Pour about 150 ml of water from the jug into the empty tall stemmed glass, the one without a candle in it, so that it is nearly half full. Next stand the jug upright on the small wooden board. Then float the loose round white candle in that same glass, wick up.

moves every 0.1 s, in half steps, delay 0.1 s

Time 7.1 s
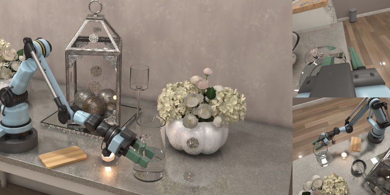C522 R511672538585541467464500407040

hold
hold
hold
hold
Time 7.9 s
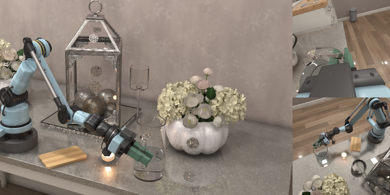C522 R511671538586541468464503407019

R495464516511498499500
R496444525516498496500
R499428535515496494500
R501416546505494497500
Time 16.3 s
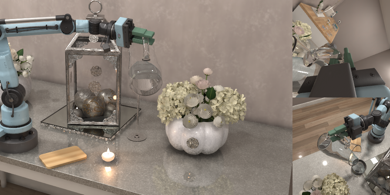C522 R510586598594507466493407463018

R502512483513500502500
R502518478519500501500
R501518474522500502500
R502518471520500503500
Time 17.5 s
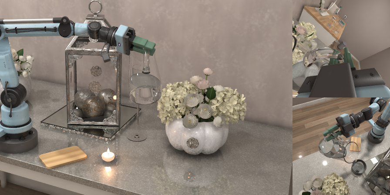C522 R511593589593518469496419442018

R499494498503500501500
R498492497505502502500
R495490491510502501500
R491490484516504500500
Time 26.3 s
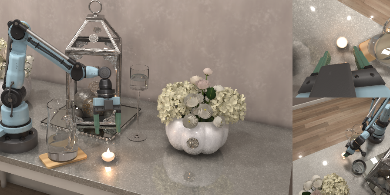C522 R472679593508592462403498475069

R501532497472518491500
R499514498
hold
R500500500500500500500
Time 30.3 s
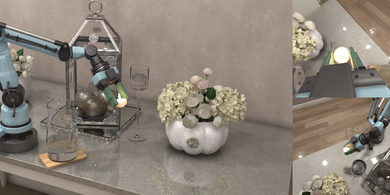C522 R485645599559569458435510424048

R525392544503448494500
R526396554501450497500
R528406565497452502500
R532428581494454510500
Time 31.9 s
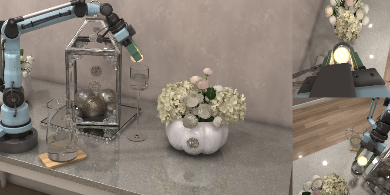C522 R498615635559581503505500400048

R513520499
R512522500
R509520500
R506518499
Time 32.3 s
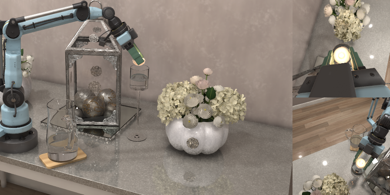C522 R500619635559581503505500400048

R502516499
R500512500
R500506500
hold
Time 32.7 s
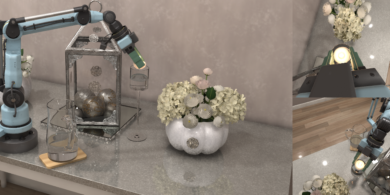C522 R501622635559581503505500400048

hold
R500500500500500500512
hold
hold
hold
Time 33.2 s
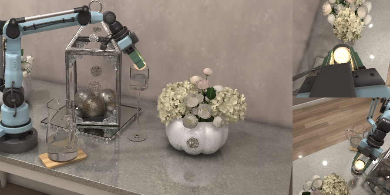C522 R501622635559581503505500400051

hold
hold
hold
R497494499
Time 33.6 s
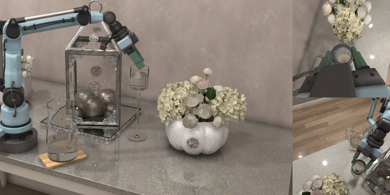C522 R501622635559581503505500400060

R491486500500500500504
R481472499
R469462499500500500517
R455454498
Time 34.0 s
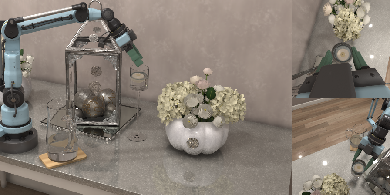C522 R498618635559581503505500400062

R442452499500500500520
R435452498
R436456497500500500505
R451466498
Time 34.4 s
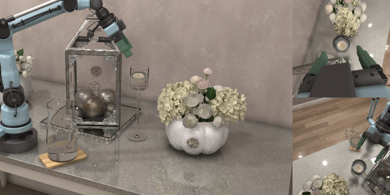C522 R487609634559581503505500400094

R468478500
R484490500
R495496498
hold
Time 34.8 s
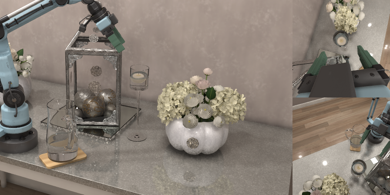C522 R481605634559581503505500400094

R500500500
hold
hold
hold
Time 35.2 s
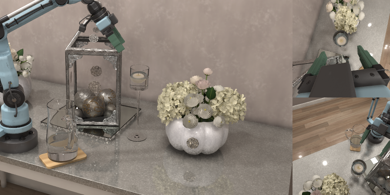C522 R481605634559581503505500400094

hold
hold
hold
hold
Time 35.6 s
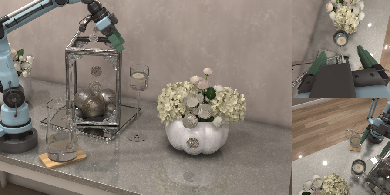C522 R481605634559581503505500400094

hold
hold
hold
hold
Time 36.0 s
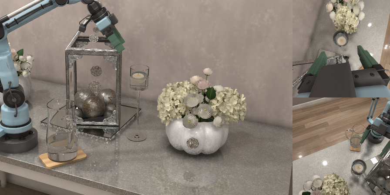C522 R481605634559581503505500400094

hold
hold
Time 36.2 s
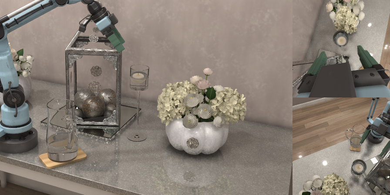C522 R481605634559581503505500400094

hold
hold
hold
hold
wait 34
done
